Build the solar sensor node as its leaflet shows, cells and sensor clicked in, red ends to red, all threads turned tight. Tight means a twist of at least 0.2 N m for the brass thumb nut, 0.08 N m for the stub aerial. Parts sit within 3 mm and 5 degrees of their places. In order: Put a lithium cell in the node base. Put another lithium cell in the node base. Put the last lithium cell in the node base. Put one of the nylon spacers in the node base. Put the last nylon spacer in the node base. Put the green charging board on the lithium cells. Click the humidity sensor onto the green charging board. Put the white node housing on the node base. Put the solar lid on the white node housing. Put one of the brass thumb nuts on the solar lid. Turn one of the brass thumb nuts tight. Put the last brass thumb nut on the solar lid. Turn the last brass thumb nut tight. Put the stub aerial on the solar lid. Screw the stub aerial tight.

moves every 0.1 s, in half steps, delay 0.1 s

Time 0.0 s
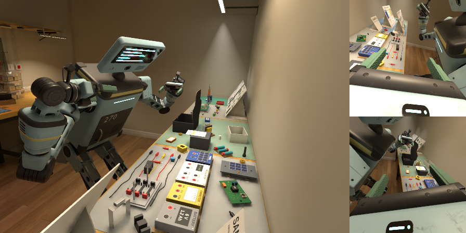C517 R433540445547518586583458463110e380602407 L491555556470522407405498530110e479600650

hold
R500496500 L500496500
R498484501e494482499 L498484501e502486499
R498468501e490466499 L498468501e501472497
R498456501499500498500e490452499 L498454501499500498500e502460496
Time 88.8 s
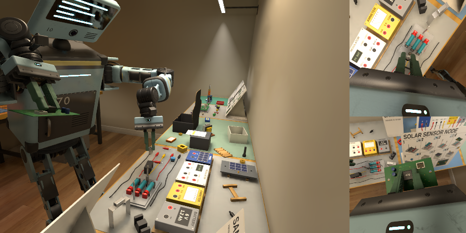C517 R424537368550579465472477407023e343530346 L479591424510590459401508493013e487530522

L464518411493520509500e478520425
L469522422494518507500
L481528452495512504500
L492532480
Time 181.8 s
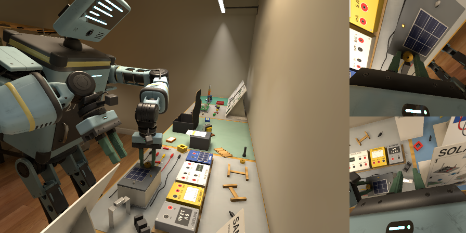C517 R466570369552583481474494404027e385542325 L477606425501600500400501494034e481529499

L500498500500390502500
L500500500500390500500
L500500500500390500500
L500500500500390500500e500492498
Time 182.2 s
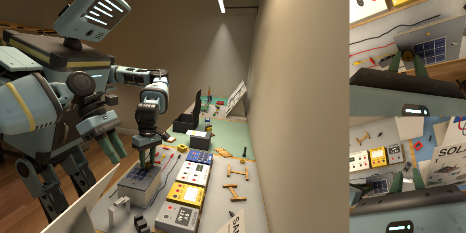C517 R466570369552583481474494404027e385542325 L477606425501600500445500417034e481529499

L500500500500388500500
L500500500500390500500
L500500500498390500500
L500500500498390500500
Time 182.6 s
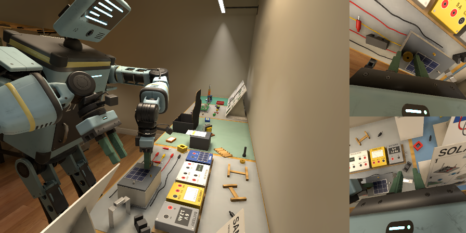C517 R466570369552583481474494404027e385542325 L477606425501600500513500401034e481528499

L500500500500390502500
L500500500500390502500
L498500500500396502500
L498500500500434500500
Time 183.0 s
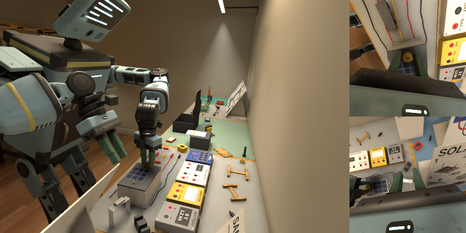C517 R466570369552583481474494404027e385542325 L477606425501600500581499442034e481529499

L500500500
hold
L500500500500500500466
hold
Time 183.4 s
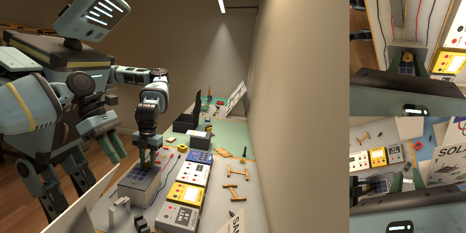C517 R466570369552583481474494404027e385542325 L477606425501600500591499459034e481529499

L500502500
hold
L500502500500508500500
L500502500500546500500e500496498
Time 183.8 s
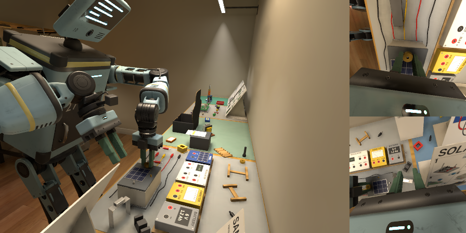C517 R466570369552583481474494404027e385542325 L477606425501600500591499458024e481529499

L500502500500588500500
L500502500500606500500
L500502500500610500500
L500502500500610500500
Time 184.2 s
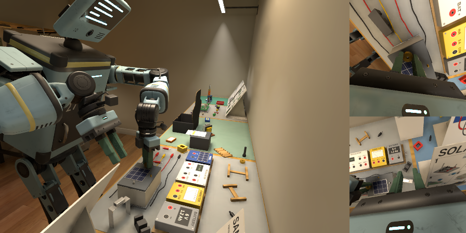C517 R466570369552583481474494404027e385542325 L477606425501600500549499413024e481528499

L500502500500610498500
L500502500500610498500
L500502500500612498500e500496498
L500502500500612498500
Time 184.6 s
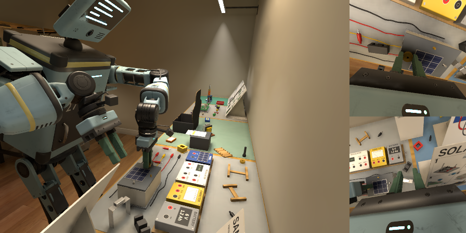C517 R466570369552583481474494404027e385542325 L477606425501600499469500405024e482529499

L500502500500610498500
L500502502502610498500
L500502502502610498500
L500502502502610498500
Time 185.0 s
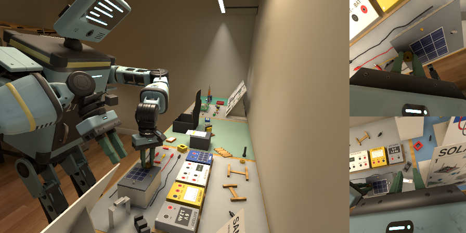C517 R466570369552583481474494404027e386542325 L477606425501600499409501458024e482529499

L500502502502610498500
L500500502500610498500
L500500502500610498500e500496498
L500500502502612498500
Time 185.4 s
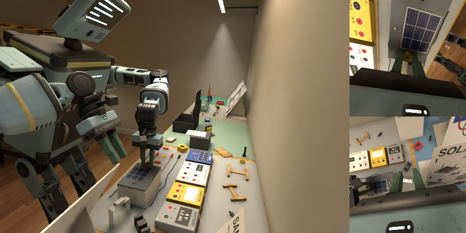C517 R466570369552583481474494404027e386542325 L477606425501600499407501538024e482530500

L500500502500612498500
L502500502500610498500
L502500502500610498500
L502500500500610498500
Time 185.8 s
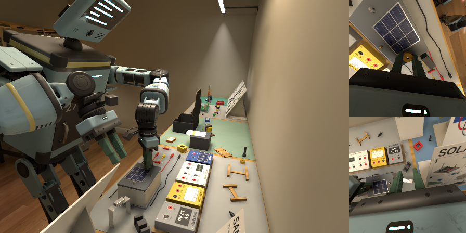C517 R466570369552583481474494404027e385542325 L477606425501600500465501594024e482530500

L502500500500610498500
L502500500500610498500e500494498
L502500500500610498500
L502500500500610498500
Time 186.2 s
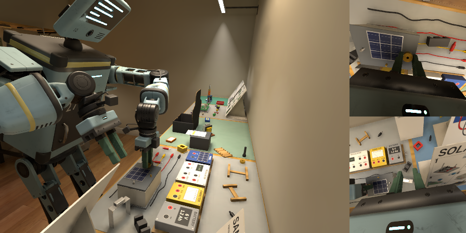C517 R466570369552583481474494404027e385542325 L477606425501600500544500590024e482530499

L502500500500610498500
L502500500500610498500
L502500500500604498500
L500500500500566498500
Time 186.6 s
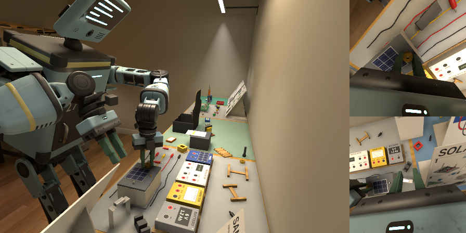C517 R466570369552583481474494404027e386542325 L477606425500600500596500529024e482530500

L500500500500524498500
hold
hold
L500500500500500498510
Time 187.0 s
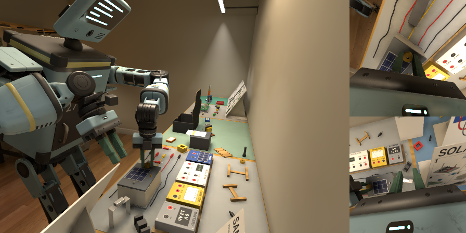C517 R466570369552583481474494404027e386542325 L477606425501600500600500510024e482531500

hold
L500498500
hold
L500500500500492500500
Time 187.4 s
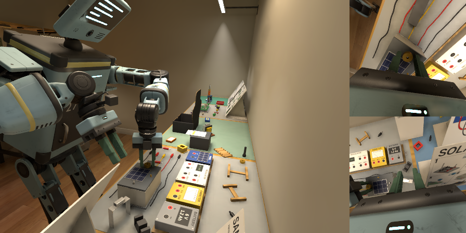C517 R466570369552583481474494404027e386542325 L477606425501600500600499510034e482530500

L500500500500454500500
L500500500500414500500e500494498
L500500500500394502500
L500500500500390502500
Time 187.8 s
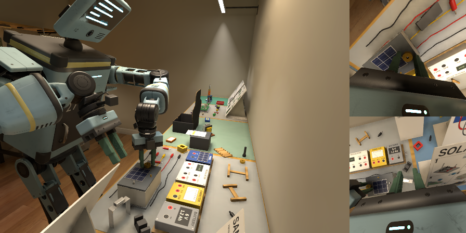C517 R466570369552583481474494404027e386542325 L477606425501600500586499550034e482530500

L500500500500390500500
L500500500500390500500
L500500500500388500500
L502500500498388500500
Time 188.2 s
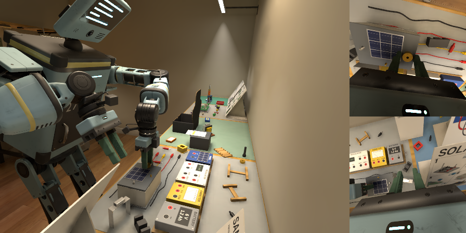C517 R466570369552583481474494404027e386542325 L477606425501600500522500598034e482530499

L500500500498390500500e500494500
L500500500500390500500
L500500500500390500500
L500502500500390502500
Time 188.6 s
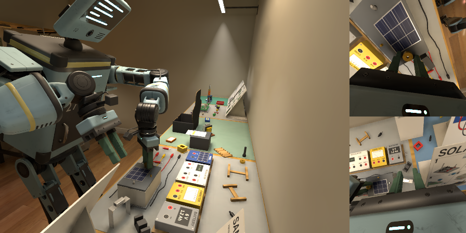C517 R466570369552583481474494404027e386542325 L477606425501600500443501582034e482529499

L500500500498390502500
L500500500500390500500
L500500500500390500500
L500500500500390500500e500492498
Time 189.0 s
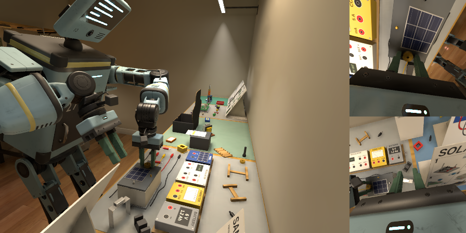C517 R466570369552583481474494404027e386542325 L477606425501600500401501514034e482530499

L500500500500390500500
L500500500500390500500
L498500500498390500500
L500500500498388500500
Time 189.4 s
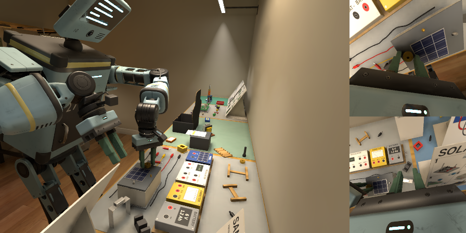C517 R466570369552583481474494404027e386542325 L477606425501600500422501437034e482529499

L500500500500388502500
L500500500500390502500
L500500498500390500500
L500500500500390500500e498492498
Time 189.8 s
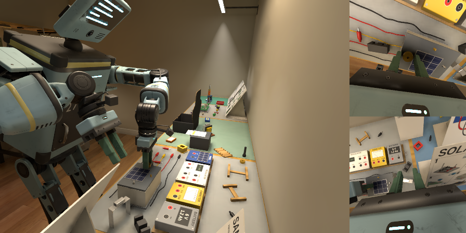C517 R466570369552583481474494404027e386542325 L477606425501600500493500400034e482529499

L500500500500390500500
L500498500500390500500
L498502500500390502500
L500500500498398502500
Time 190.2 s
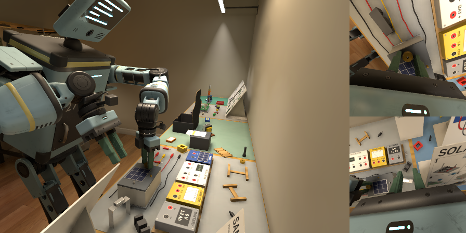C517 R466570369552583481474494404027e385542325 L477606425501600500568499427034e481528499

L500500500500434500500
hold
L500500500
L502500500500500500466
